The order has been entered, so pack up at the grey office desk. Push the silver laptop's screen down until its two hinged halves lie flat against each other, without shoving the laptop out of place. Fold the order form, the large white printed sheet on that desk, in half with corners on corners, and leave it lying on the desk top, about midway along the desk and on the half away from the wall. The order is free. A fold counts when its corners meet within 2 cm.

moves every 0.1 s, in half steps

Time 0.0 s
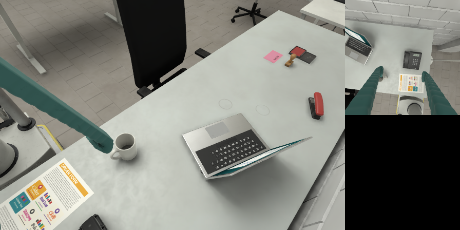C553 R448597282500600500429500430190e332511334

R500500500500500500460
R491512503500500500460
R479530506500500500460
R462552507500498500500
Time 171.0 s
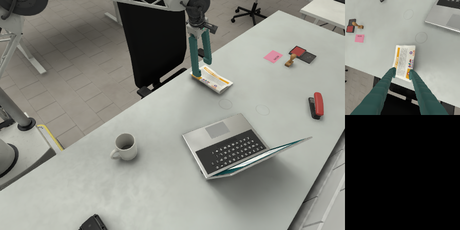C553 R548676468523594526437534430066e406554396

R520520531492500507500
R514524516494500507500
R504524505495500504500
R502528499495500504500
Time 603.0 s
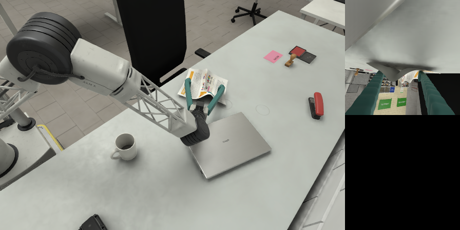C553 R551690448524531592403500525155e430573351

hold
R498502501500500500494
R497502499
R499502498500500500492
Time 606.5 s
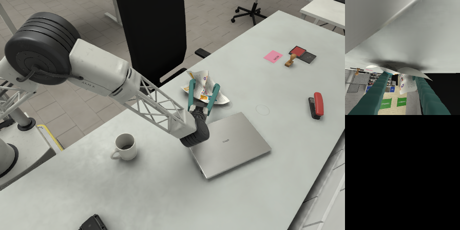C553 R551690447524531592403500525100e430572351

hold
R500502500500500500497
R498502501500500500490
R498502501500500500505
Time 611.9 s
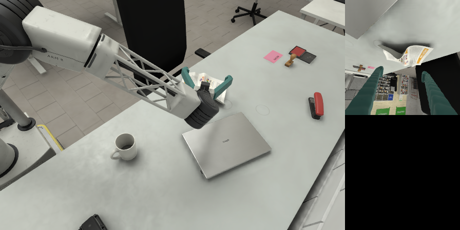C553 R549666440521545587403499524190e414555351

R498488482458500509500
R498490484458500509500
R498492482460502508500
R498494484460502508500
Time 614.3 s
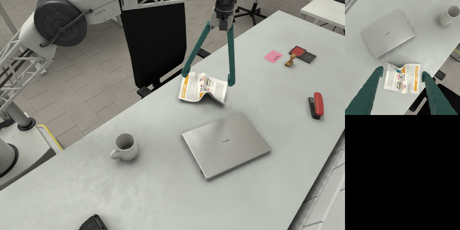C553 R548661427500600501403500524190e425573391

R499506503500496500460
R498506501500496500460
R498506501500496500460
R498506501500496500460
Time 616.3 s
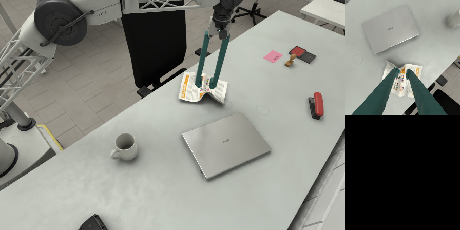C553 R547671428499600500401499512037e424573392

R499518498
R499520496
R498522494
R499524496
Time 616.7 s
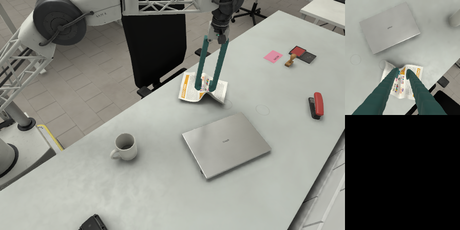C553 R547675428499600500401499512037e424572391

R500524494
R500524494
R500524494
R499524496
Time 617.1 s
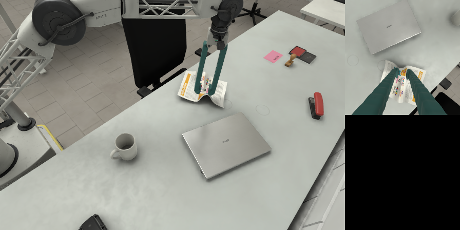C553 R547680427499600500401499512037e424572391

R498524494
R498524494
R498524494
R501524496
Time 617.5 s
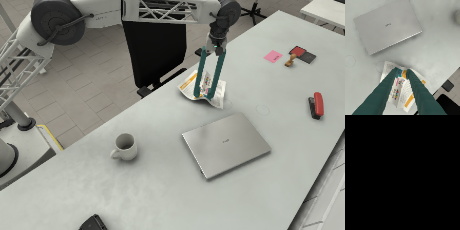C553 R547686426499600500401499512037e424571390

R500524494
R498524494
R499520496
R499510498
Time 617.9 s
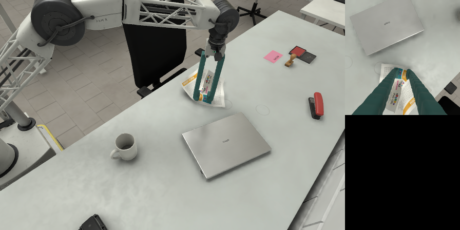C553 R547691425499600500401499512038e424572390

R499504498
hold
hold
hold
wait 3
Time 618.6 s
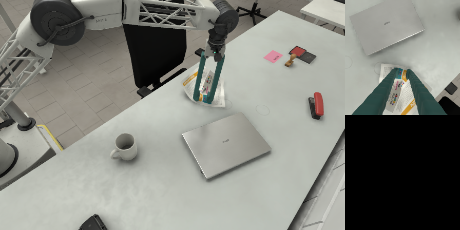C553 R547691425500600500401500512037e424571390

R500502500501500508500
R500500500501500515500
R504500499502500518500
R497494499502500518509
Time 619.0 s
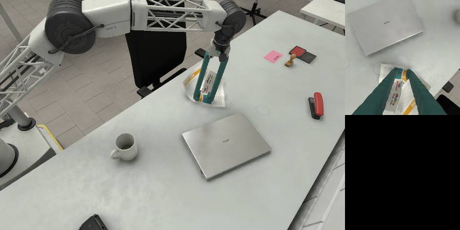C553 R547690425492600501401492512037e431580390

R495500498503500514500
R491498499501500508517
R487498498501500502500
R488502502499500498516
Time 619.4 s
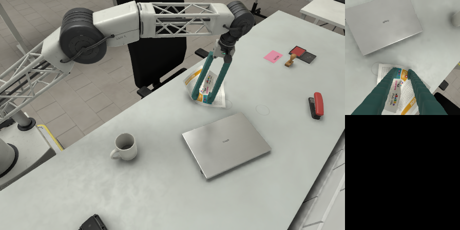C553 R546691425487599502402486512054e435586390

R487498500501500496500
R489502500500500494500
R493500498499500492500
R498500501499500492500
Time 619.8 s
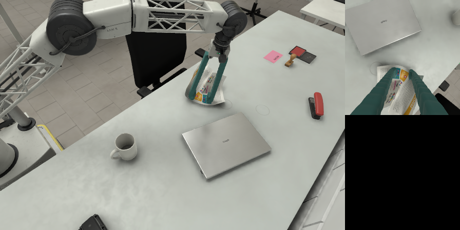C553 R544691425491600502401490512063e430578390

R500502500498500490500
R500502500498500490500
R498502501498500490500
R498502501498500490500
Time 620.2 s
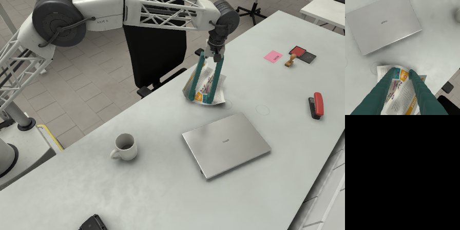C553 R544692425497600501401497512063e424571390

hold
hold
hold
hold
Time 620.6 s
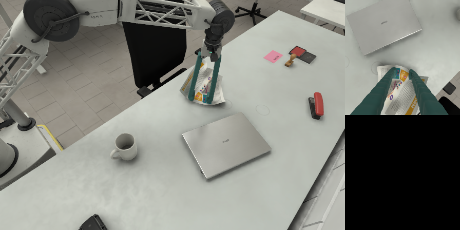C553 R543692425500600500401500512063e421568390

hold
hold
hold
hold
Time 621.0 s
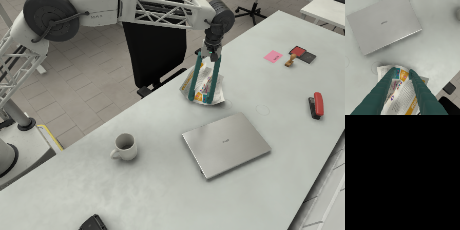C553 R543692425500600500401500512063e421568390

hold
hold
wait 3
R499500498
R500502500
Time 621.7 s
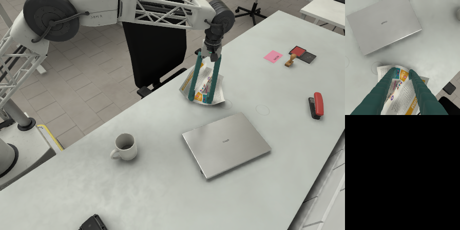C553 R543692425500600500401500512063e421568390

R500504500
R500506500
R499504498500500500494
hold
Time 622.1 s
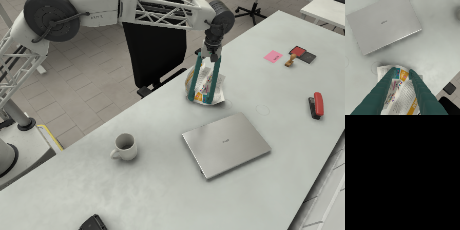C553 R543692425500600500401500512062e421568390

R500502500
hold
R500504500
hold
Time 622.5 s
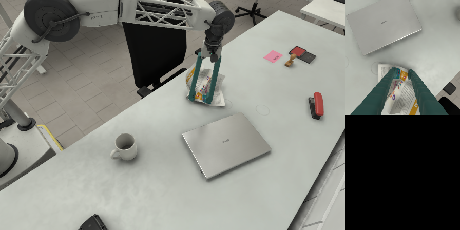C553 R544692425500600500401500512057e421568390

hold
hold
R500504500500500500493
R499504498
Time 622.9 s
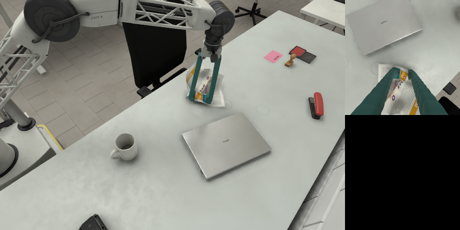C553 R544692425500600500401499512057e422569390

hold
R499504498500500500504
R500504500500500500505
hold
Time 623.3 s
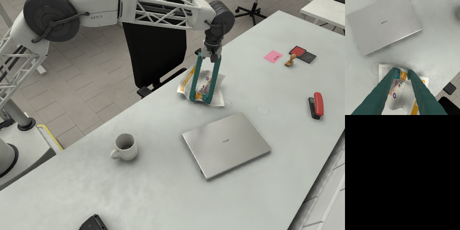C553 R544692425500600500401500512051e421568389

R500504500500500500504
hold
hold
R498504501500500500505
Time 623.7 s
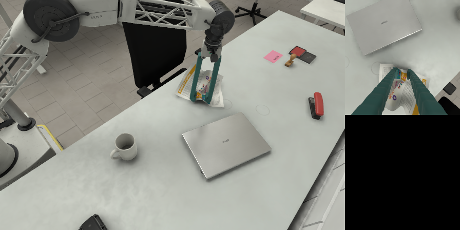C553 R544692425500600500401500512045e421568389

R498506501
hold
R500504500500500500504
hold
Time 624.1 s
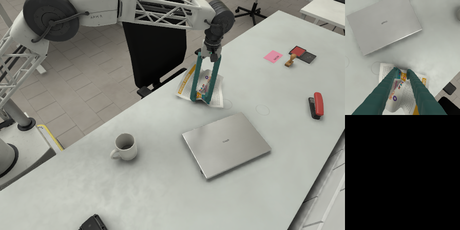C553 R543692425500600500401500512040e421568390

R499506498500500500506
hold
R500504500502500499504
hold
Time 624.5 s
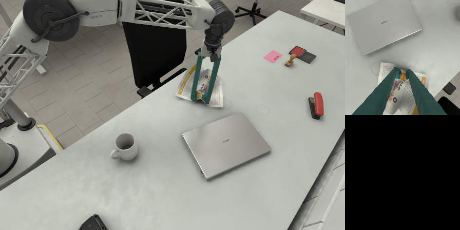C553 R543692425500600500401500512034e421568390

R500506500500500500507
R500504500
hold
hold
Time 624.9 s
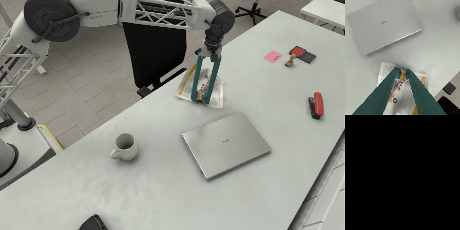C553 R543692425499600500401499512032e421568390

hold
R499504498
hold
R501504497500500500490
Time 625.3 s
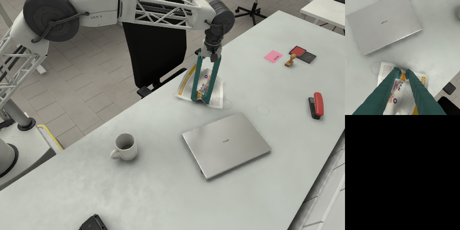C553 R543692425500600501401499512032e421568389

hold
R500504500
R500504500499500498510
R500506500499500498506
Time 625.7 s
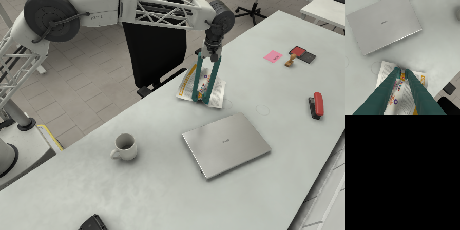C553 R543692425500600500401500512023e422568389

hold
hold
hold
hold
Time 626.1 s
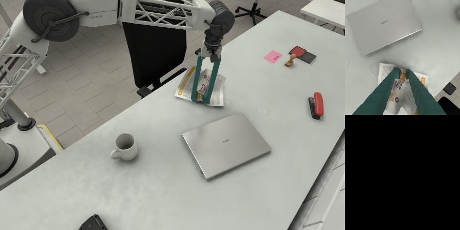C553 R544692425500600500401500512032e421568389

hold
hold
hold
hold
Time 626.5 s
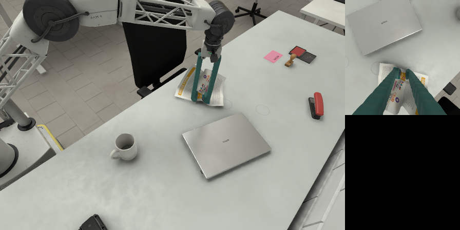C553 R544692425500600500401500512032e421568389

hold
hold
hold
hold
R500504500500500500493
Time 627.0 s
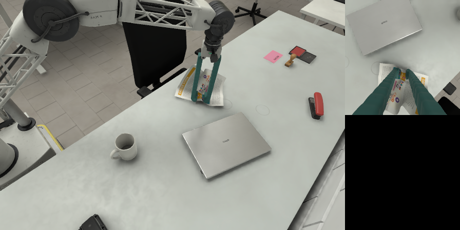C553 R544692425500600500401500512032e421568389

hold
hold
R499504498500500500504
R499504498500500500506
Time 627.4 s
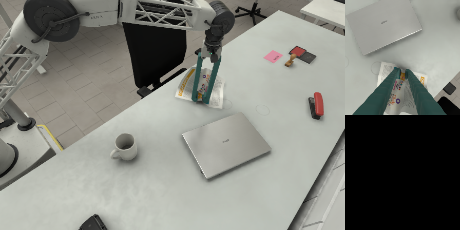C553 R543692425499600501401499512025e421568389

R499504498500500500490
R500504500499500498493
R500506500499500498493
hold
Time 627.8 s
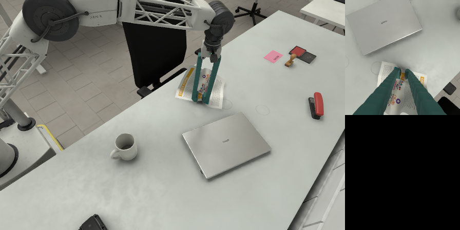C553 R543692425500600501401500512023e421568389

R500504500
R500504500500500500493
hold
hold
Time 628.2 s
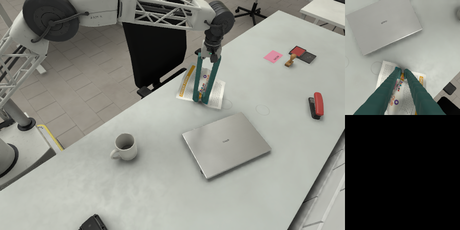C553 R543692425500600501401500512013e421568389

hold
R499504498500500500494
R500504500500500500494
R500506500500502500495
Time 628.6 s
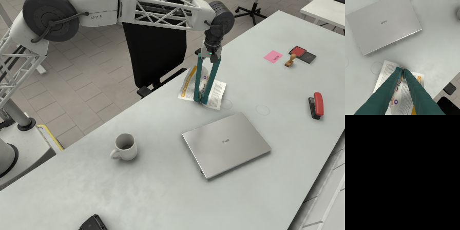C553 R543692425500600501401500512003e421568389

hold
R500504500
hold
hold
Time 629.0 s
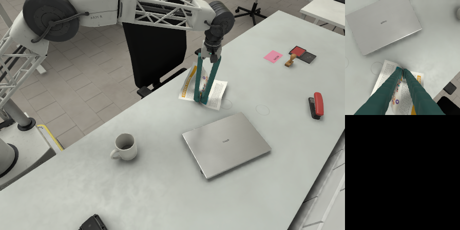C553 R543692425500600501401500513002e421568389

hold
hold
R500506500
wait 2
R500504500
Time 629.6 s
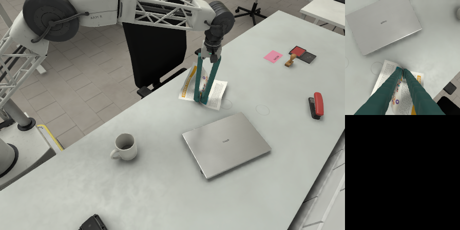C553 R543692425500600501401500513002e421568389

hold
hold
hold
R500506500
hold
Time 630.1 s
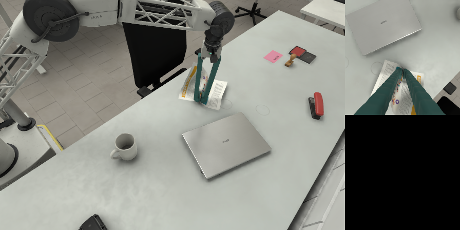C553 R543692425500600501401500513002e421568389

hold
R500504500
hold
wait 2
R500506500
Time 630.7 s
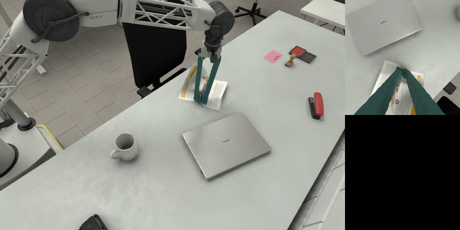C553 R543692425500600501401500513002e421568389

hold
R500504500
hold
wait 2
R500506500
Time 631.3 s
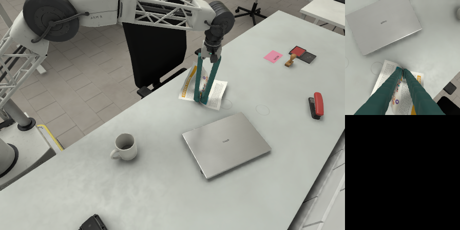C553 R543692425500600501401500513002e421568389

hold
hold
R500504500
hold
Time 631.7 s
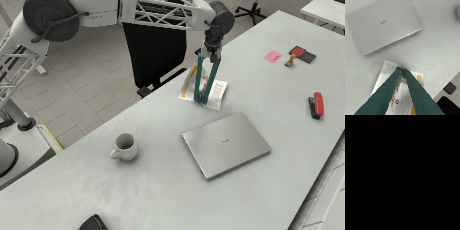C553 R543692425500600501401500513002e421568389

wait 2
R500506500
hold
R500504500
hold
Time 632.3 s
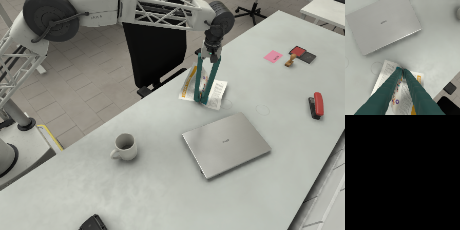C553 R543692425500600501401500513002e421568389

hold
hold
R500506500
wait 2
R500504500
